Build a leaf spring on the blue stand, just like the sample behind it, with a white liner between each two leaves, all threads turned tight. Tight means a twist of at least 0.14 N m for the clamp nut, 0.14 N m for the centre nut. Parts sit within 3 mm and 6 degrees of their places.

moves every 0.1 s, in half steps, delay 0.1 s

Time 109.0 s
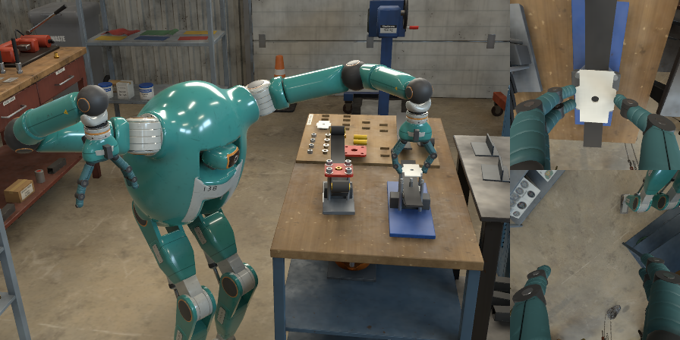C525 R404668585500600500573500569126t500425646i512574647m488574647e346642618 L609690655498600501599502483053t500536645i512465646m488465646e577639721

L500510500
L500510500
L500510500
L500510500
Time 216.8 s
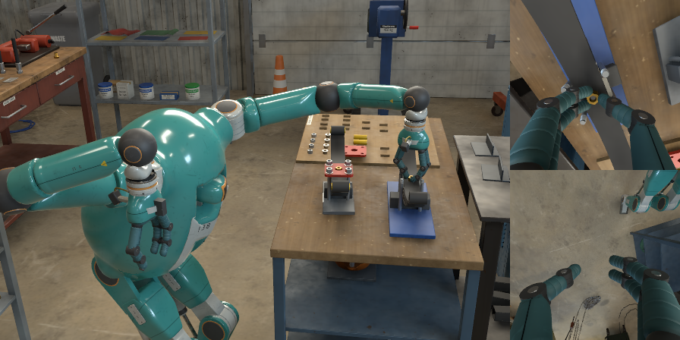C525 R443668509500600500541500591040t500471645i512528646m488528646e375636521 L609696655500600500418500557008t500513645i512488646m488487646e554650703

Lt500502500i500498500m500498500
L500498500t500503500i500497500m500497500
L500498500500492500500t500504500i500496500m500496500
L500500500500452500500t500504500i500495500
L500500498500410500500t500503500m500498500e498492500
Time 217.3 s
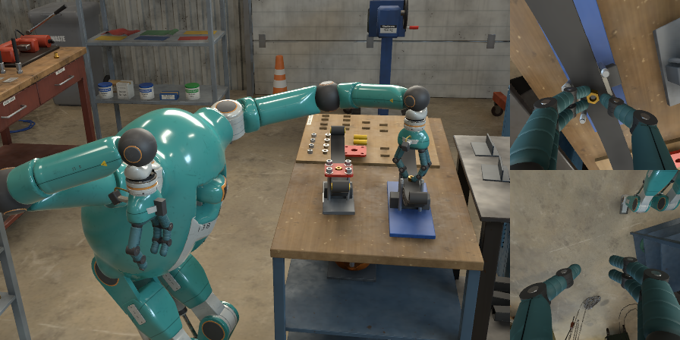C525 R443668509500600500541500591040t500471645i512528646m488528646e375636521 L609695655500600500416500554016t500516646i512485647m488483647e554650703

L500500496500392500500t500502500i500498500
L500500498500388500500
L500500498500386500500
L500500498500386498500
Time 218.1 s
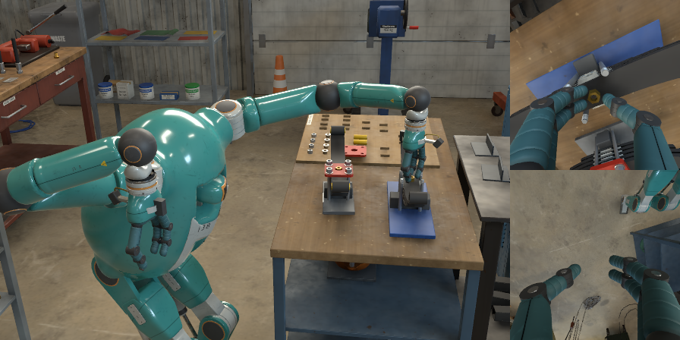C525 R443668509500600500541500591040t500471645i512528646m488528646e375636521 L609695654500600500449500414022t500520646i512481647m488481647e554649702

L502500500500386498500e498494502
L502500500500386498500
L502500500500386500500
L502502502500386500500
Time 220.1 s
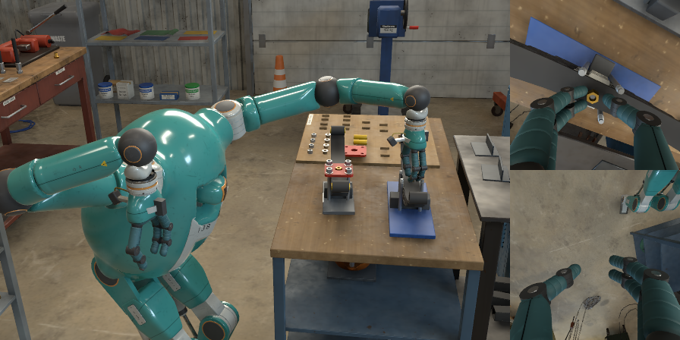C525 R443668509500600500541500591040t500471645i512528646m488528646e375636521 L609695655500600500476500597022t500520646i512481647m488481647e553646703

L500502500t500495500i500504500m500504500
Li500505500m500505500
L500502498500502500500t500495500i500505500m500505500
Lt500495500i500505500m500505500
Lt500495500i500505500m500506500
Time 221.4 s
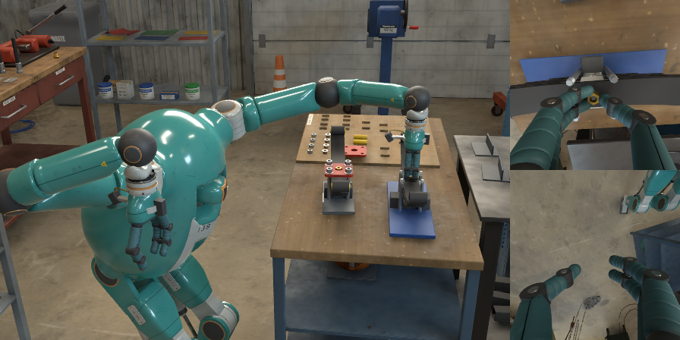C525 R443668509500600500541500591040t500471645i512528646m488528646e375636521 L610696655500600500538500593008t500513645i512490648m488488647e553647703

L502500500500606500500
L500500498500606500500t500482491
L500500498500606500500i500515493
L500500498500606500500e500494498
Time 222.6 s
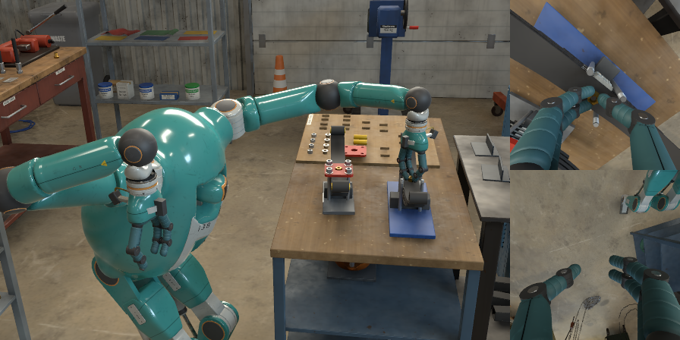C525 R444668509500600500541500591040t500471645i512528646m488528646e375636521 L610696654500600500537500407005t500512645i512491647m488489646e554648702

L496498500500606502500
L496498500500606500500
L496498502500606500500
L496498502500604500500
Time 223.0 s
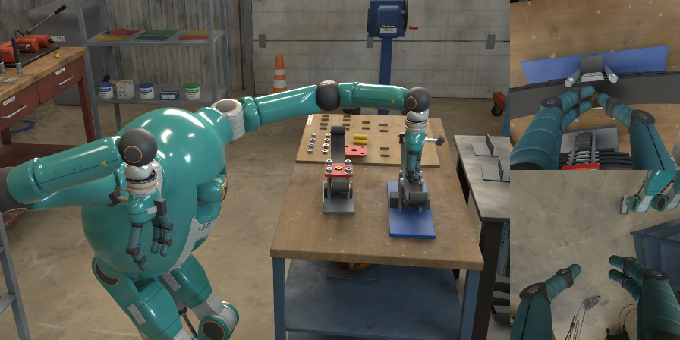C525 R444668509500600500541500591040t500471645i512528646m488528646e375636521 L609696654500600500459500409005t500512645i512491647m488489646e554649702

L496498502500604502500
L496498504500606502500
L496498504500606502500
L498498504500606500500
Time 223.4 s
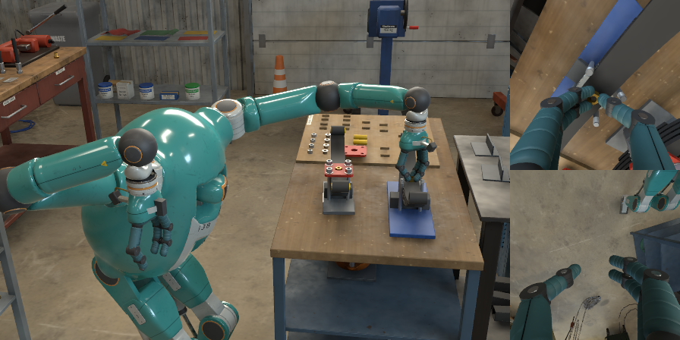C525 R444668509500600500541500591040t500471645i512528646m488528646e375636522 L609696654500600500406500465005t500512645i512491647m488489646e554650702

L498498504500606500500
L498498504500606502500
L500498504500598502500
L500500500500468498500i500517492
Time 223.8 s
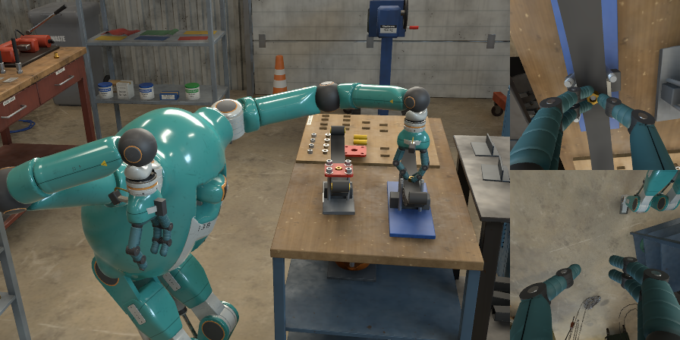C525 R443668509500600500541500591040t500471645i512528646m488528646e375636522 L609696655500600500409500541006t500512645i512490647m488489646e554650703

hold
L500500500500462500500
hold
hold
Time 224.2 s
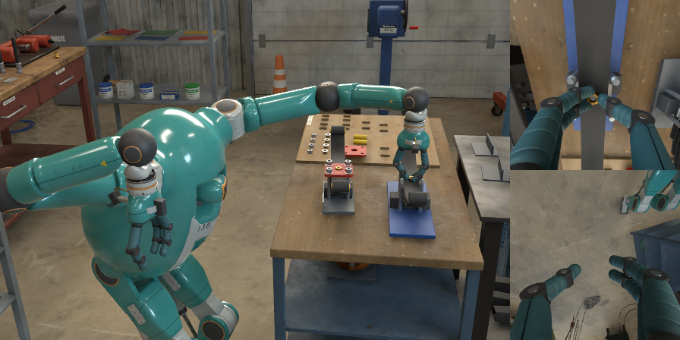C525 R443668509500600500541500591040t500471645i512528646m488528646e375636522 L609696655500600500402500520005t500512645i512492647m488489646e554651703

Lt500489495i500509496m500509497
Lt500498499i500502499m500502499
Lt500501500i500499500m500499500
Lt500502500i500497500m500498500
Lt500503500i500496500m500497500
Lt500506500i500491500m500494500
Lt500506500i500490500m500494500
L500500500t500503500i500491500
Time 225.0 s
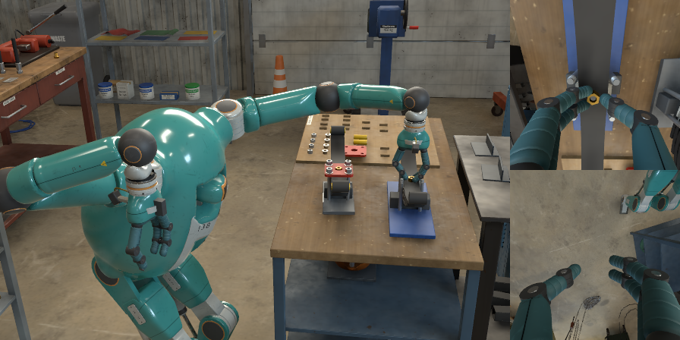C525 R443668509500600500541500591040t500471645i512528646m488528646e375636521 L609696655500600500402500520014t500517645i512487647m488484647e554651703

Li500496500m500499500
Li500500499
Li500502500
hold
hold
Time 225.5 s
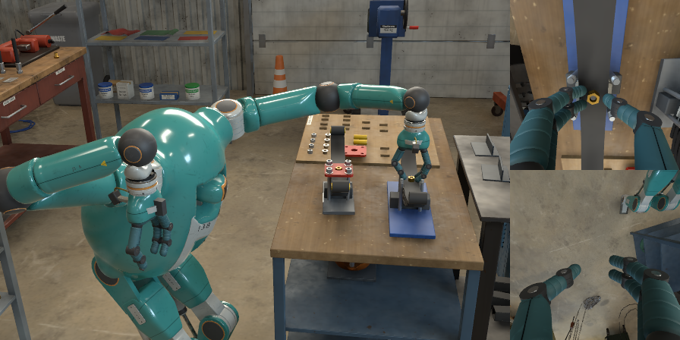C525 R443668509500600500541500591040t500471645i512528646m488528646e375636521 L609696655500600500402500520022t500520645i512480646m488481647e554651703

L500472500t500507500i500493500m500493500
L498442504500492500500t500516500i500484500m500484500
L494416518500462500500t500523500i500477500m500477500
L490406540500430500500t500526500i500474500m500474500
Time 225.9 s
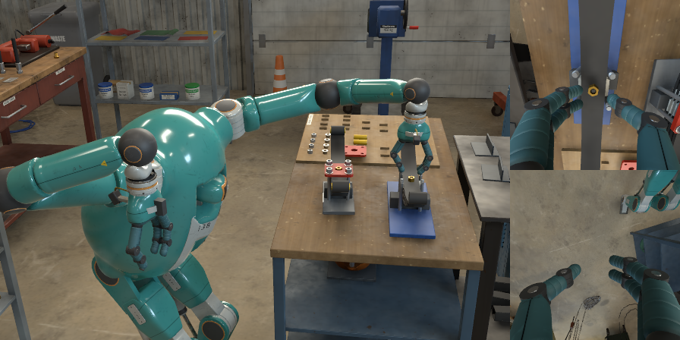C525 R443668509500600500541500591040t500471645i512528646m488528646e375636521 L609688655500600500401500514042t500530645i512471647m488471647e553648702

L484414570500414500500t500522500i500477500m500477500
L478432594502408500500t500514500e470460564
L473456612502406500500e460462582
L471474620500406500500
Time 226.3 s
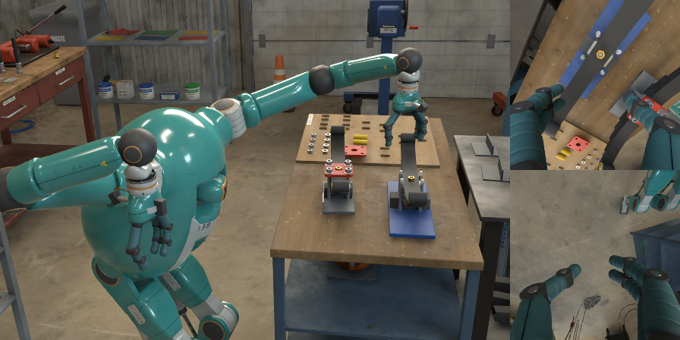C525 R443668509500600500541500591040t500471645i512528646m488528646e375636522 L605671672500600501413501451092t500555646i512446647m488446647e549639711

L469492622500406502500
L469504622500406502500
L471514622500408500500
L471520622502408500500
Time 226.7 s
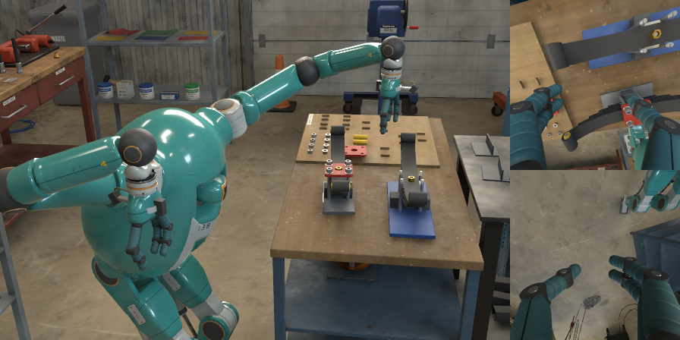C525 R443668509500600500541500591040t500471645i512528646m488528646e375636521 L598670699499600500466500406094t500556646i512445647m488445647e538637730

L469528620502406500500
L469534618502406500500
L471540616502408500500
L473546616502406500500
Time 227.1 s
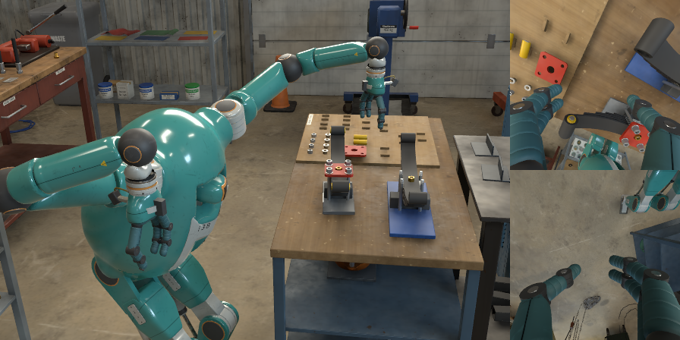C525 R443668509500600500541500591040t500471645i512528646m488528646e375636521 L591677725499600501535501406094t500556646i512445647m488445647e525638745

L473554612502406500500
L472560606502408500500
L476566590502416498500
L480568572502426498500
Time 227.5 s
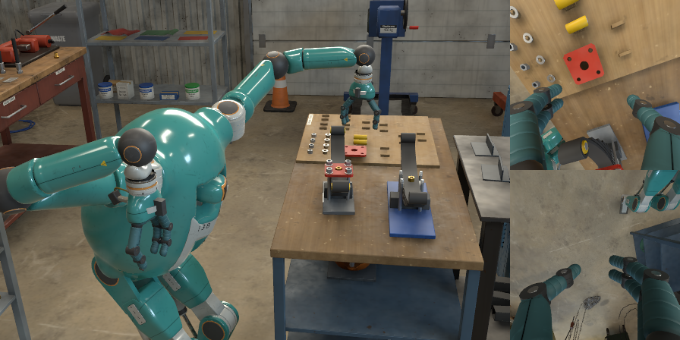C525 R443668509500600500541500591040t500471645i512528646m488528646e375636521 L585689749498600500587502452095t500556646i512445647m488445647e513637753

L488564548502448500500
L494558526502472500500
L498546510500488500500
L498530504
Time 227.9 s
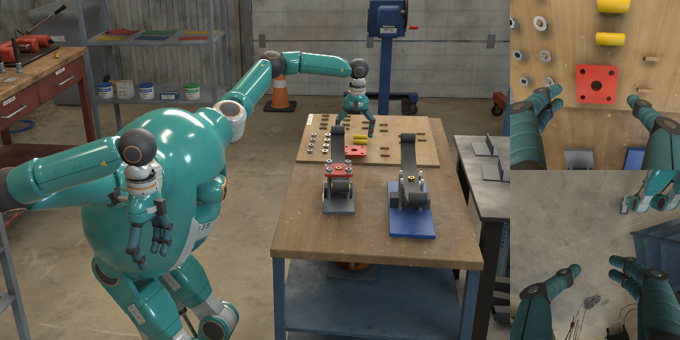C525 R443668509500600500541500591040t500471645i512528646m488528646e375636521 L583703757498600501599502483095t500556646i512445647m488445647e510637755

L500514500
hold
hold
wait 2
L502520496
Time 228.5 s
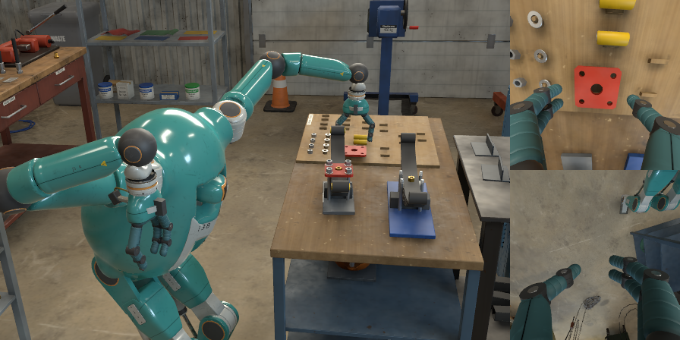C525 R443668509500600500541500591040t500471645i512528646m488528646e375636521 L583706758498600500599502484095t500556646i512445647m488445647e511637754

L502540494
L502546494
L502540496
L500532500502500498500
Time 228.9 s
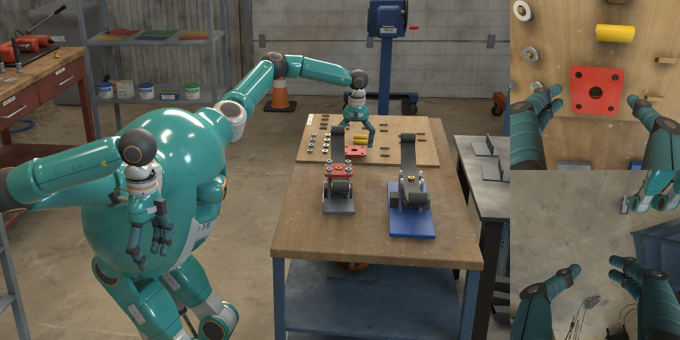C525 R443668509500600500541500591040t500471645i512528646m488528646e375636521 L583712757498600500599502484095t500556646i512445647m488445647e512638754

L500520500
L500510500500500500500
L500504500
hold
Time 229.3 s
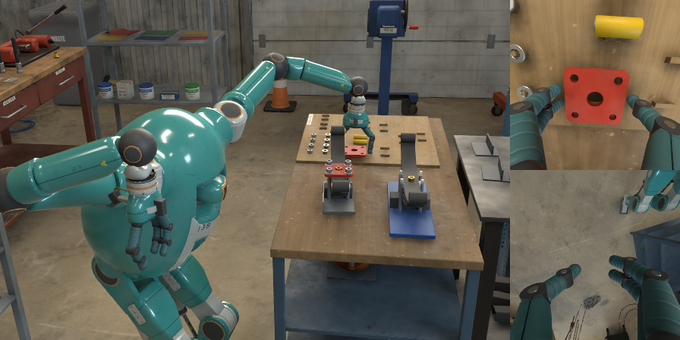C525 R443668509500600500541500591040t500471645i512528646m488528646e375636521 L584717756498600501599502484095t500556646i512445647m488445647e513639754

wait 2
Lt500493500i500504500m500504500
hold
Lt500495500i500504500m500504500
Lt500503500i500504500m500504500
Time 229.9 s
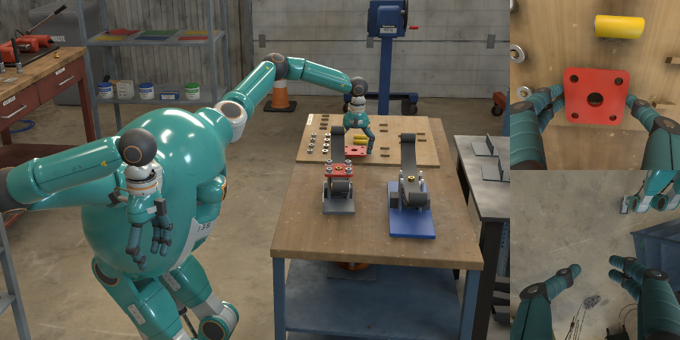C525 R443668509500600500541500591040t500471645i512528646m488528646e375636521 L584717756498600501599502484087t500552646i512447647m488447647e513639754

Lt500504500i500504500m500504500
Li500504500m500504500
Li500504500m500499500
Lt500494500i500503500m500503500
Lt500484500i500509500m500510500
Lt500476498i500516499m500517499
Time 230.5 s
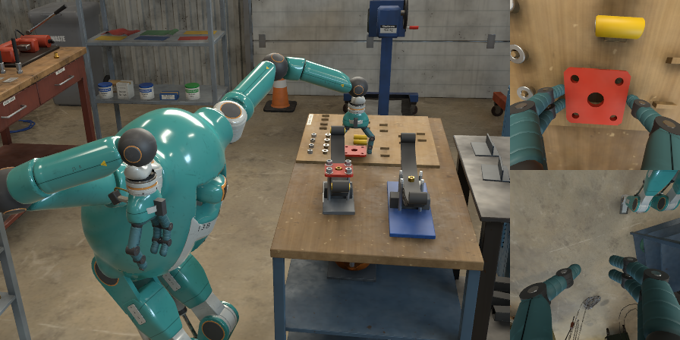C525 R443668509500600500541500591040t500471645i512528646m488528646e375636521 L583717756498600501599502484086t500554646i512451647m488450647e513639754

Lt500477498i500518499m500518499
Lt500476497i500520498m500520498
hold
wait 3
L500472500
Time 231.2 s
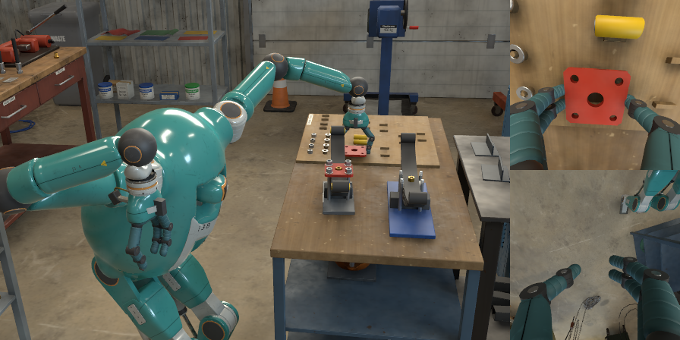C525 R443668509500600500541500591040t500471645i512528646m488528646e375636521 L584717756498600501599502484080t500550645i512452647m488452647e513639754

L500440500
L502408498
L502386494e490496504
L504376484
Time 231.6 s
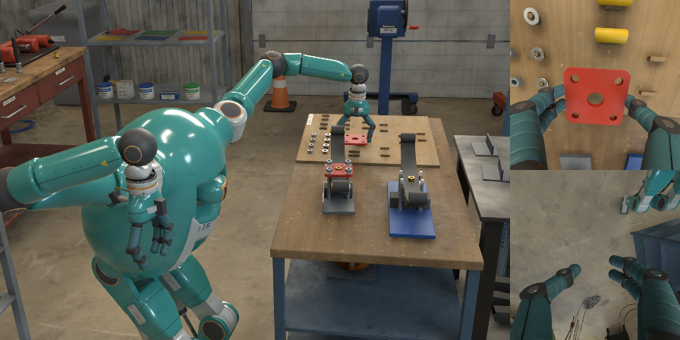C525 R443668509500600500541500591040t500471645i512528646m488528646e375636521 L584703756498600501599502484080t500550645i512453647m488452647e511637754

L508378470
L514386448
L520398428
L524416408
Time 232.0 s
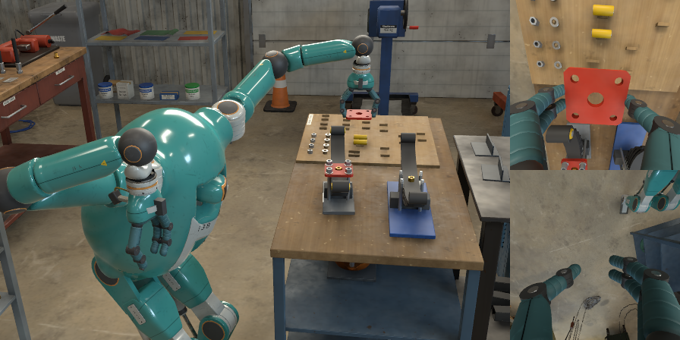C525 R443668509500600500541500591040t500471645i512528646m488528646e375636521 L586677748499600501599501484080t500550645i512453647m488452647e513637753

L528434394
L529452384
L529468378e558494448
L529484376498500500500
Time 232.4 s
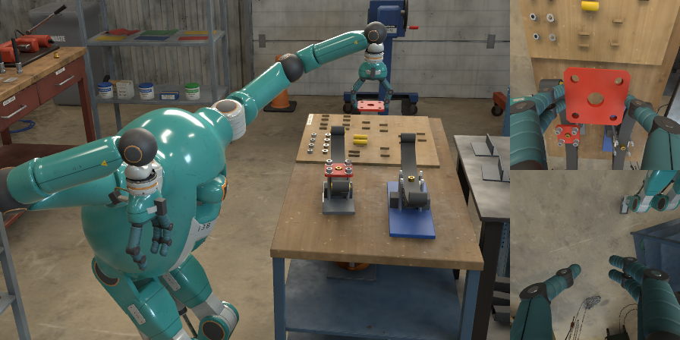C525 R443668509500600500541500591040t500471645i512528646m488528646e375636521 L591664725499600501599502484080t500550645i512453647m488452647e526637744

L531492374
L531506376
L529514378
L529522378e548502426
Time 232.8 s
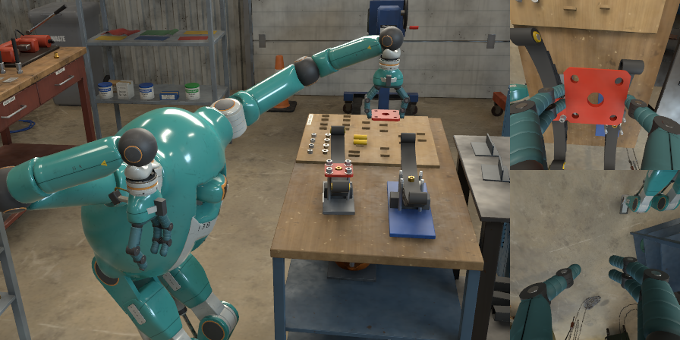C525 R444668509500600500541500591040t500471645i512528646m488528646e375635522 L598664698498600501599502484080t500550645i512453647m488452647e538637731

L529528380e540494424
L527538384e536498424
L527546388
L524554402
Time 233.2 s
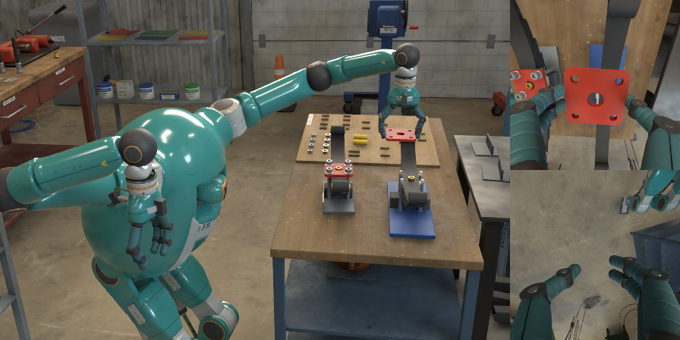C525 R443668509500600500541500591040t500471645i512528646m488528646e375636521 L605672672498600501599502484080t500550645i512453647m488452647e547637714

L520558420
L514556442
L510550462
L506538482
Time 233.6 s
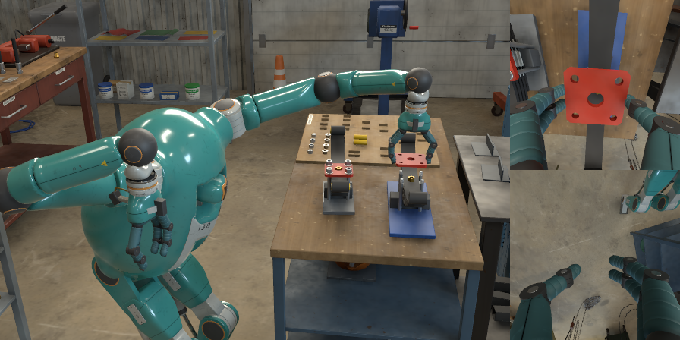C525 R443668509500600500541500591040t500471645i512528646m488528646e375636521 L609685656498600501599502484080t500550645i512453647m488452647e553642701

L500526494
L498512498
hold
L500496500
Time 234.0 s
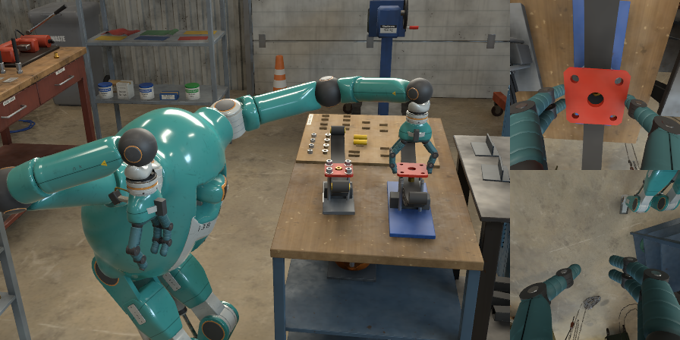C525 R443668509500600500541500591040t500471645i512528646m488528646e375636521 L609690654498600500599502484080t500550645i512453647m488452647e553645700

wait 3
L500498496502502500500
L500498494
L500498492
L500498494
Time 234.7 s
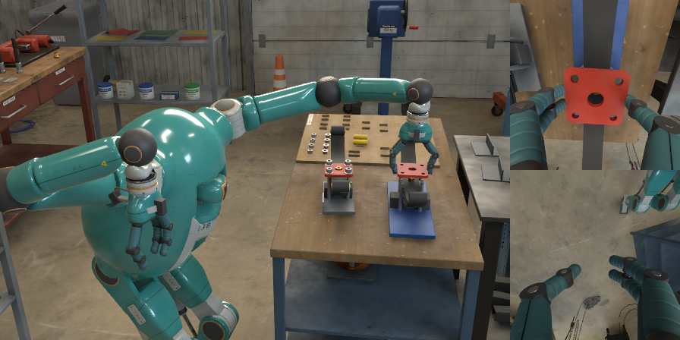C525 R443668509500600500541500591040t500471645i512528646m488528646e375636522 L609690654498600501598502483080t500550645i512453647m488452647e554645699

L498502496
L498506498
L500508500
L500508500
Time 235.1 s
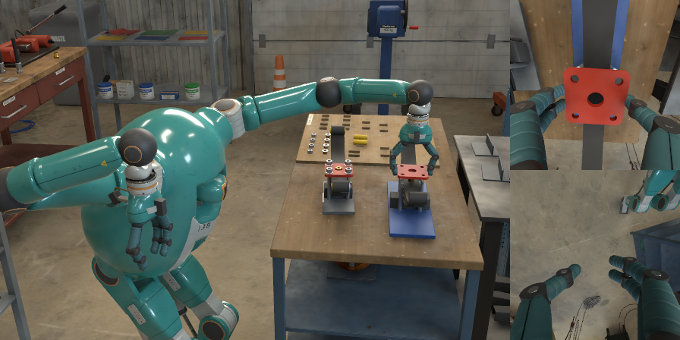C525 R443668509500600500541500591040t500471645i512528646m488528646e375636521 L609691653498600501598502483080t500550645i512453647m488452647e554646699

L500508500
L500508500
L500508500
L498508500
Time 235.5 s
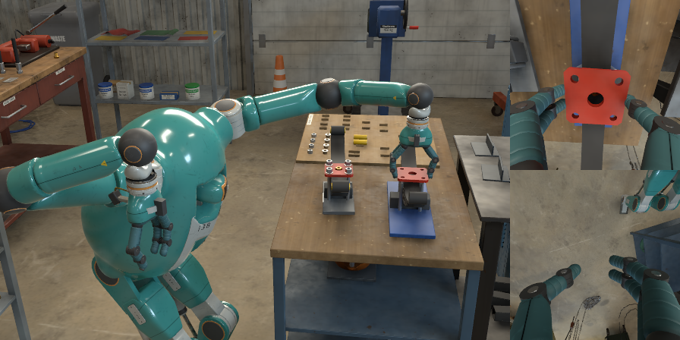C525 R443668509500600500541500591040t500471645i512528646m488528646e375636521 L609693653498600501598502483080t500550645i512453647m488452647e554647699

L500498500
L500496500
hold
hold
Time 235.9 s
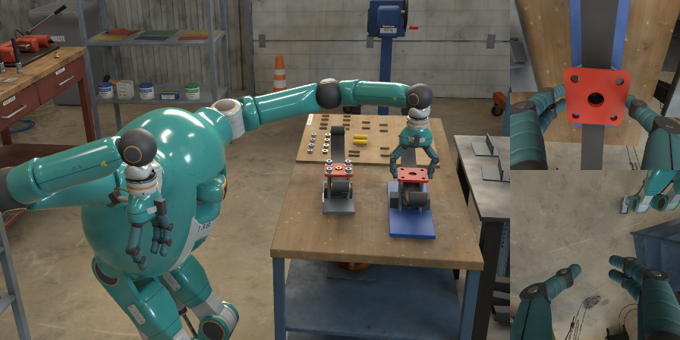C525 R443668509500600500541500591040t500471645i512528646m488528646e375636521 L609693653498600501598502483080t500550645i512453646m488453646e554647699

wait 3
L498498500500498500500
L496500500
L496502500
L498506500
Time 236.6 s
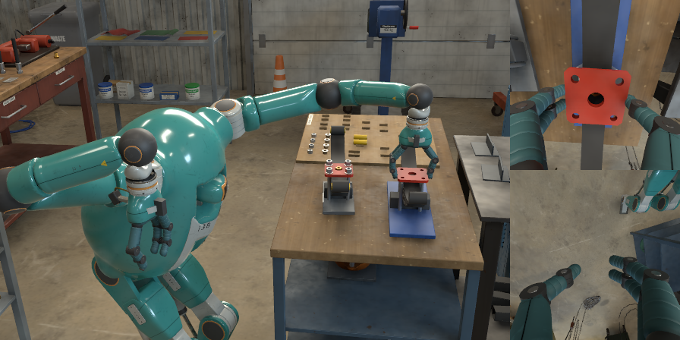C525 R443668509500600500541500591040t500471645i512528646m488528646e375636521 L609693653498600501599502484080t500550645i512453646m488453646e554647699

L500510500
L500498500
hold
L500498500
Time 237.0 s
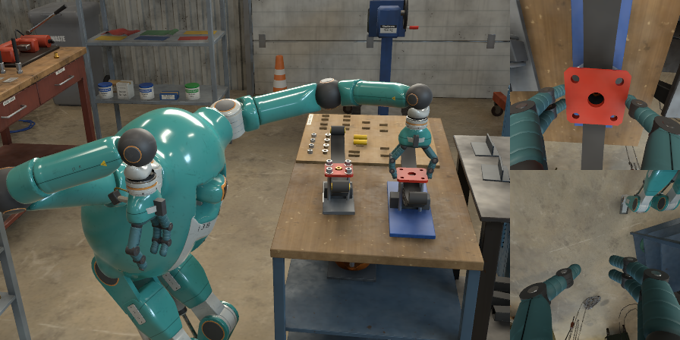C525 R443668509500600500541500591040t500471645i512528646m488528646e375636522 L609693653498600501599502484080t500550645i512453646m488453646e554647699

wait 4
L502498502
L502500504500500502500
L500504504
L500510502
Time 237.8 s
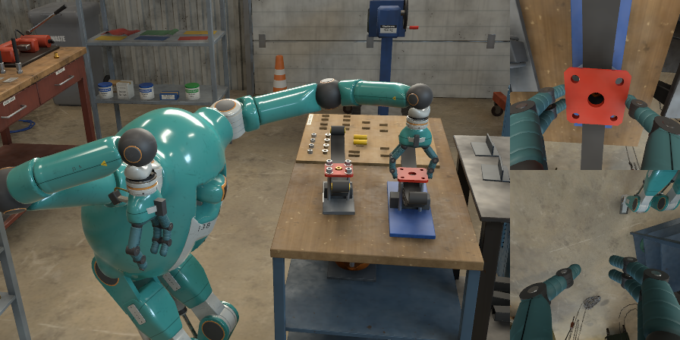C525 R443668509500600500541500591040t500471645i512528646m488528646e375636521 L609693653498600501599502484080t500550645i512453646m488453646e554647699

L500498500
hold
L500498500
hold
